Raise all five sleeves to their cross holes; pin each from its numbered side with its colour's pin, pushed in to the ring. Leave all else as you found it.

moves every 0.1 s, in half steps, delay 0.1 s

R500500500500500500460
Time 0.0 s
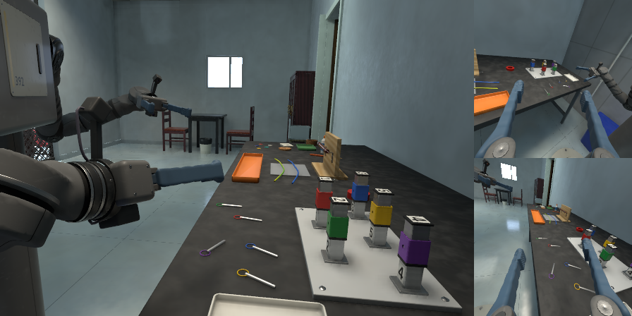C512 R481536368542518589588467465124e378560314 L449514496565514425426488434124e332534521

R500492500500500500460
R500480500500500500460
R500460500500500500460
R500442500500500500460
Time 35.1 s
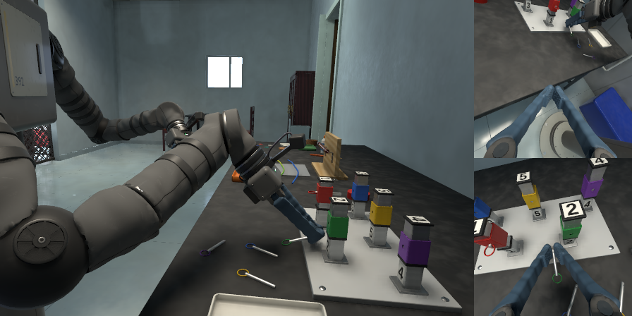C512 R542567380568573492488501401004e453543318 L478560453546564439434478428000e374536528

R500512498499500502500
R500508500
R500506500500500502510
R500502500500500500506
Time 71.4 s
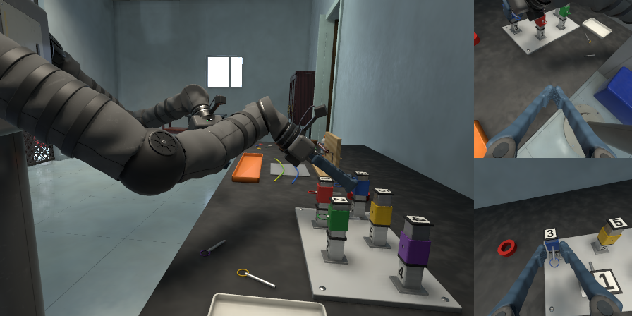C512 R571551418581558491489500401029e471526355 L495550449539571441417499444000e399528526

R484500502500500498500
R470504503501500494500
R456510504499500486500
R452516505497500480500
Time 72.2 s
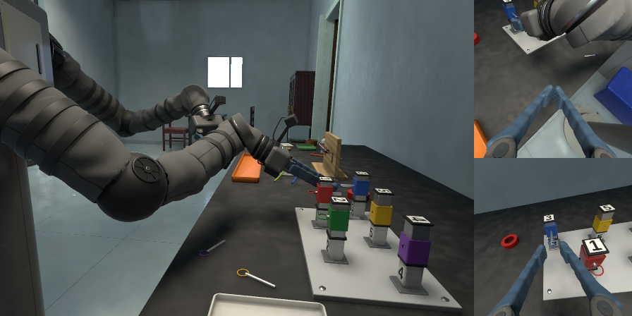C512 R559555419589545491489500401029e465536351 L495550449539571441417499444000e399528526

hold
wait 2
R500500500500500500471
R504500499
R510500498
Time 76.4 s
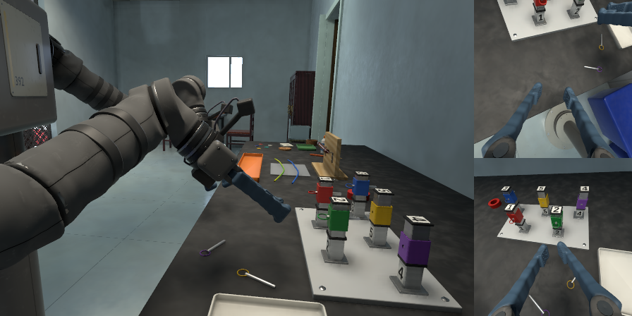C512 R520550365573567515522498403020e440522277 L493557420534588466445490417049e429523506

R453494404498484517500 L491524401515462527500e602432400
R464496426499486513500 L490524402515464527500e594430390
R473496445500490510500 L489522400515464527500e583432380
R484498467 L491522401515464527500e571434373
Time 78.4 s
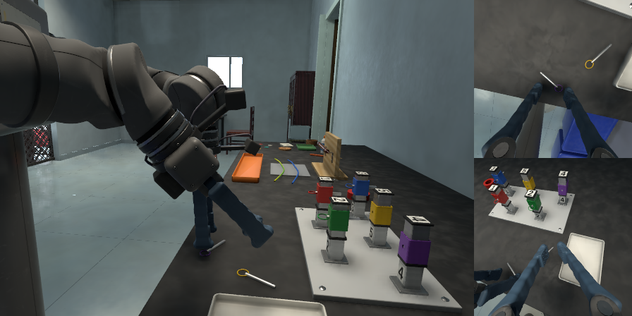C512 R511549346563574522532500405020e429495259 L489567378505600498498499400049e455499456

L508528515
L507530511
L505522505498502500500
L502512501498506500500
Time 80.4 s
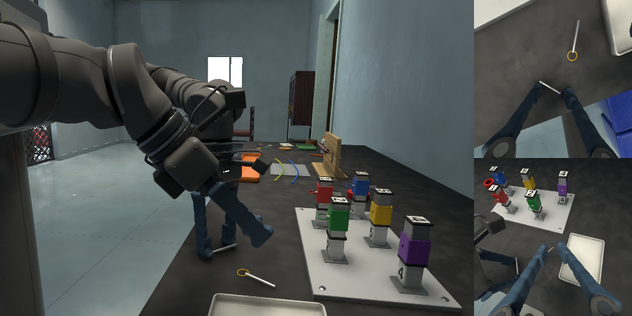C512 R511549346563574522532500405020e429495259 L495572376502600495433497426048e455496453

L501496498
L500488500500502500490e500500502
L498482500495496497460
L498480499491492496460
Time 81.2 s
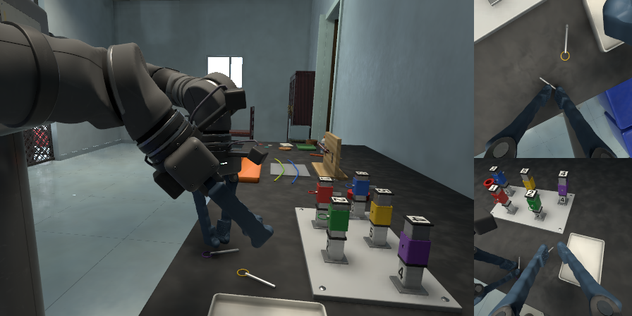C512 R511549346563574522532501405020e429495259 L494569376506599487431495428007e455498460

L494498493477494491500
L492496494471494488500
L490496494464492488500
R500500502498500500500 L490496492460492485500
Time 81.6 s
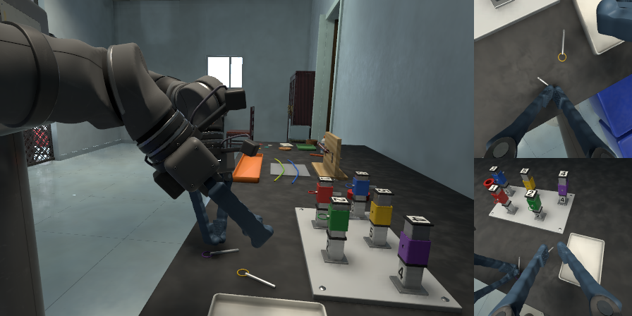C512 R511549346563574522533501405020e429495259 L493568375512596474433488427000e452505470

R498504511499500502500 L488496493457490483500
R493514524497502507500 L488494491457490483500
R486528546495504513500 L488494493457490483500
R479542569494506520500 L490494492457490483500
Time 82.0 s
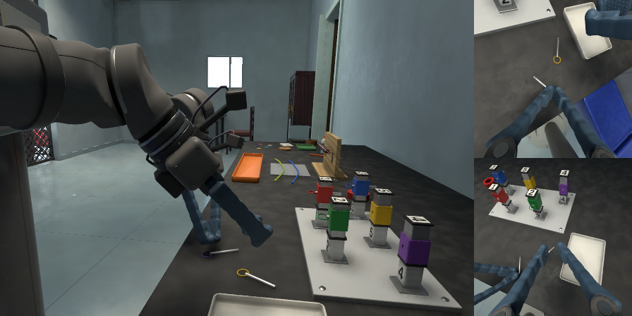C512 R511550349561576521532500405020e432502262 L491567373523585452435477427000e444518483

R475552588492508527500 L490494492455490484500
R472558599490508529500 L488494493455492484500
R472556601490508529500 L488494494457492483500
R473550595490506527500 L491494496463492484500
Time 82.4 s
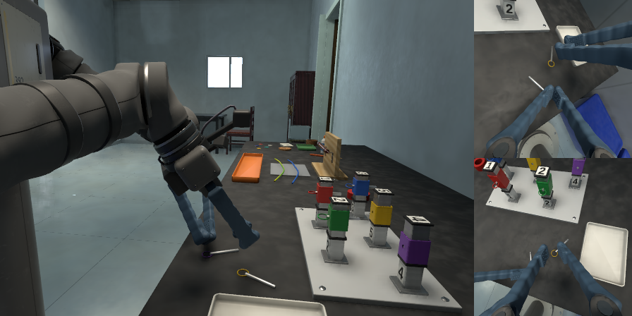C512 R506559363550585515528501404020e444522280 L490566372533567434436465431000e431533491

R478538573492506520500 L493494496471492488500
R485528551495504513500 L493496497477494491500
R492516527497502507500
hold
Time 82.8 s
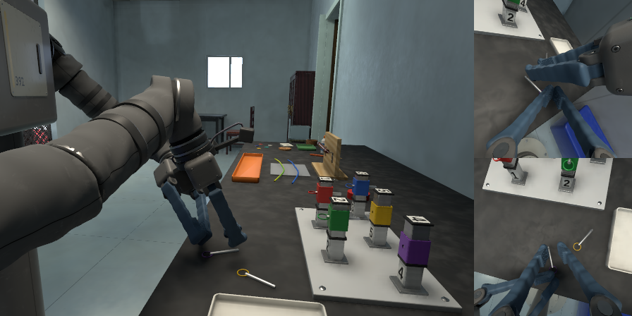C512 R503566375540591510525500403020e452528292 L488566371540553426437458435000e421541493

hold
hold
hold
R503506503500498500500 L505510495
R506512507500494500500e496512507 L508518492
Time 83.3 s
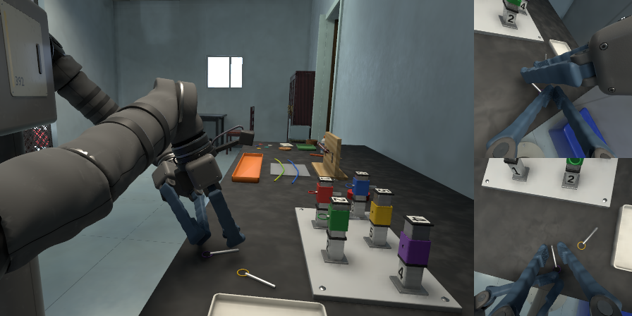C512 R503566376540591510525500403020e452528293 L488566371541552425436457436000e421541492

R509522510500492502500 L508526492
R511526510500490500500 L505526495
R508528506 L501520498
R503524505500496500500
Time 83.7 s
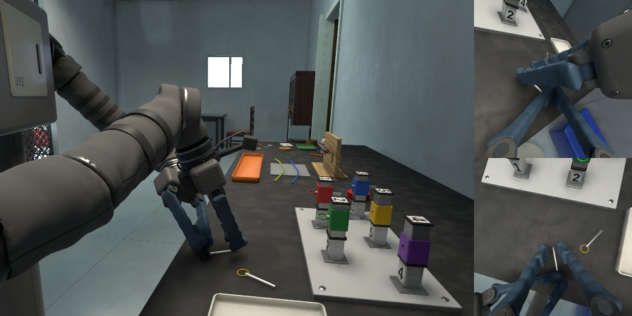C512 R504570378539592512529500404020e451531294 L489570370541552425436457436000e420542491

R500516502
hold
R500504500500500500490
R500504500500500500490
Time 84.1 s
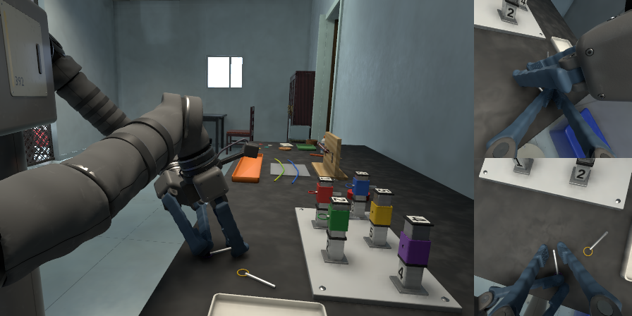C512 R504572378538592512530500405020e450531294 L489570370541552425436457436000e420542491

R500504500500500500490
R500502498500500500488
hold
R500500500
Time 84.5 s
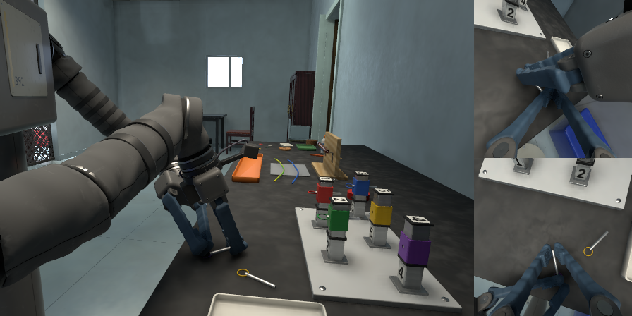C512 R504572378538592512530500405005e450531294 L489570370541552425436457436000e420542491

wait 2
L499492502
L494482510
L484472526500502500500
R500498500 L474468545503504497500
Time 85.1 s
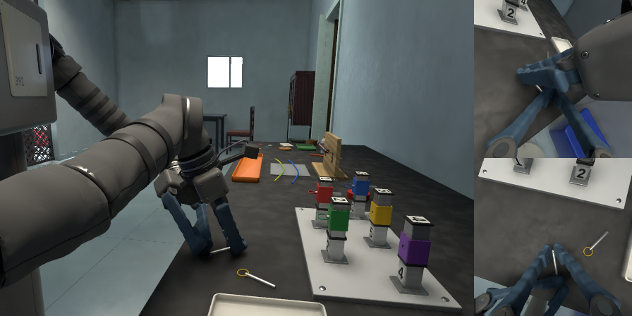C512 R504572378538592512530500405004e450531294 L489568371541552425436457436000e420542492

R502488500 L465468562513508495500
R505476497500502498500 L461468569522514491500
R527464483501510496500 L461472569528518489500
R552460469500518492500 L465476562528518489500
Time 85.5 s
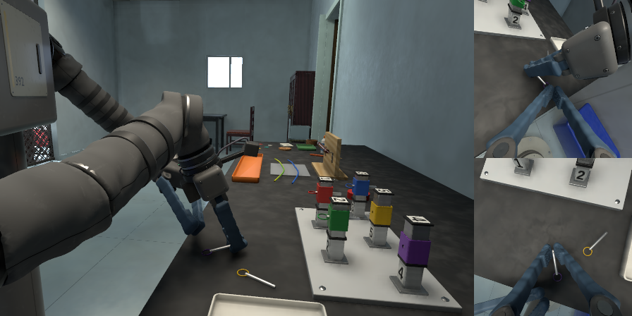C512 R505570378539591512530500405004e451530294 L483563381540556427432465436000e420535504

R581468452502528489500 L474484547525514492500
R599478440501534485500e508492498 L483490533517510494500
R610486433500538484500e505498503 L490494517
R611488431500538482500 L494498508504504499500
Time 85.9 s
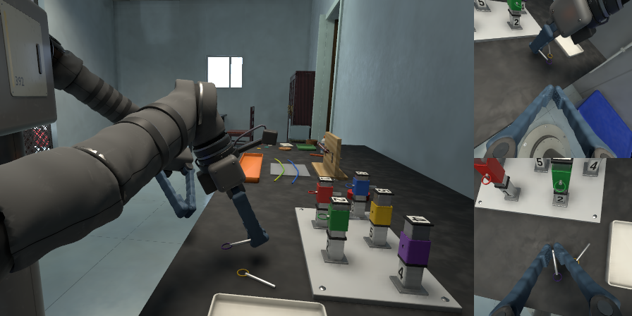C512 R519565370546589506514499401004e453527293 L478560389537563432425477437000e422528509

R606492434500538482500 L499498502
R595498441500534484500
R567510460501524487500
R538520479
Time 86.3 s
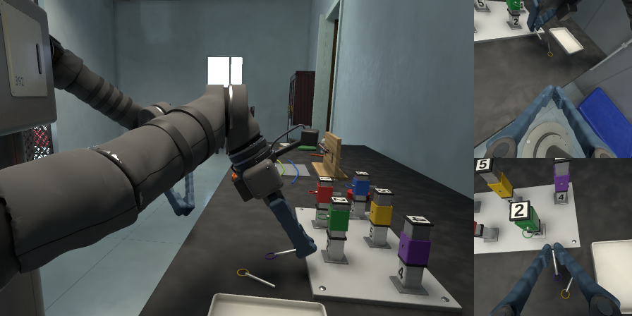C512 R536564359554584495492499400004e455527295 L478560389537564433425478438000e422528510

R515520492
R505512497500502498500
R502504500
hold
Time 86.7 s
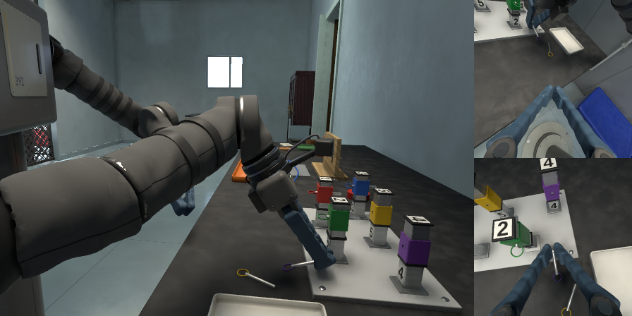C512 R540567357556583493489500401004e454528295 L478560389537564433425478438000e422528510

hold
hold
R500504500
R500508500500500498500
R500512500
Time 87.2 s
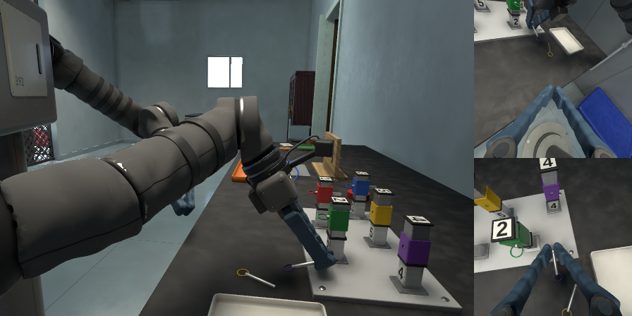C512 R540567357556583493488500401004e454528296 L478560389537564432425478438000e422528510

R500512500501500498500
R500508500501500498500
R500506498500500498510
R500502500500500500506
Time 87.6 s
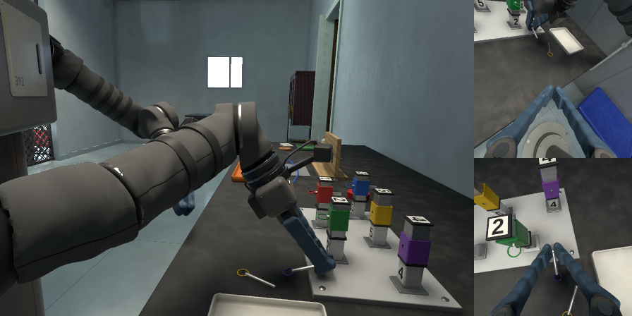C512 R540569357557582494488500401004e453529295 L478560389537564432425478438000e422528510

R500500500500500500500
hold
hold
hold
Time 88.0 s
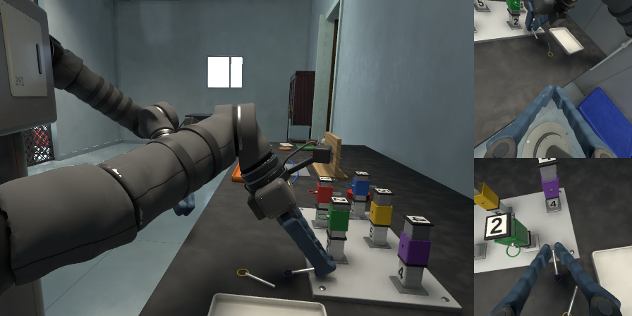C512 R540569357557582494488500401012e453529295 L478560389537564432425478438000e422528510

hold
R498500500499500494500
R494498501497500488500
R488496501497500478500
R486494501498500472500
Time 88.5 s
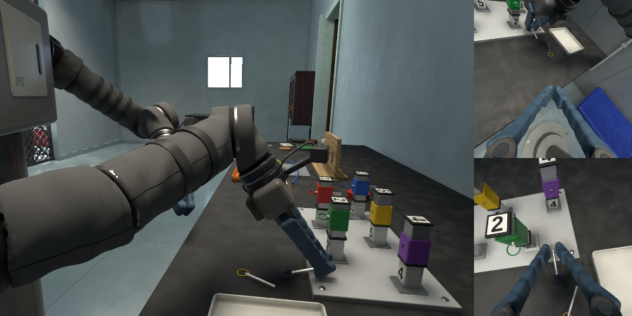C512 R539569357560580493488500401012e452530294 L478560389537564432425478438000e422528510

R484496502497500470500
R486496503496500472500
R488498503497500476500
R488498503497500478500
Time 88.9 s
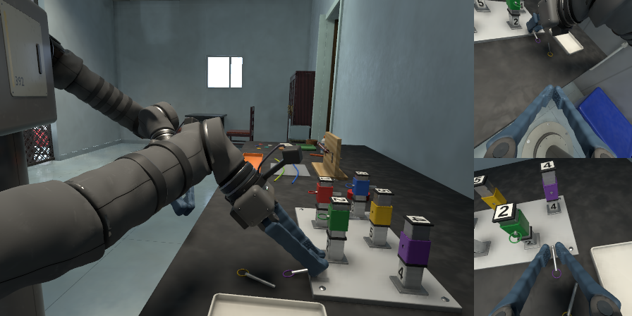C512 R537568358573568491488500401012e447532291 L478560389536564432425478438000e422528510

R488500503499498478500
R486502501498500476500
R486502501498500472500
R484504502495500470500
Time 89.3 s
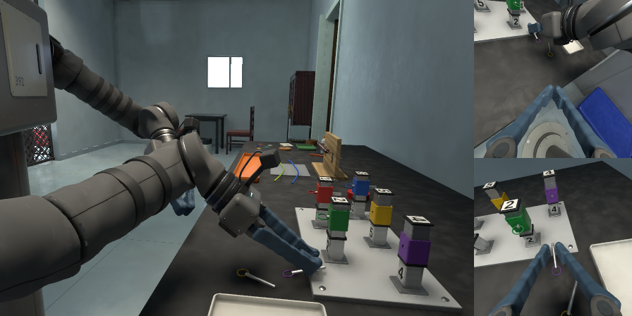C512 R534568358581558491488500401012e443534290 L478560389536564432425478438000e422528510

R486504501496500472500
R488506503496500474500
R492506502497500478500
R494508501497500480500
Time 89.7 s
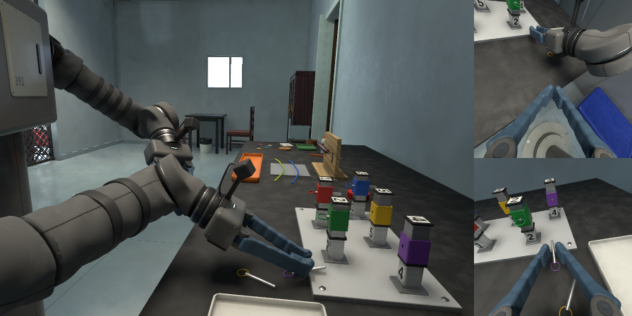C512 R532569358589544489488500401012e439537289 L478560389537564432425478438000e422528510

R496508501498500484500
R496508501499498488500
hold
hold
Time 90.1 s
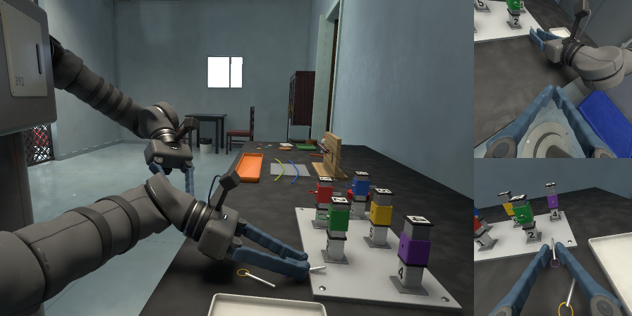C512 R531570358593535489489500401012e437538289 L478560389537564432425478438000e422528510

R500500500500500498500
hold
hold
hold
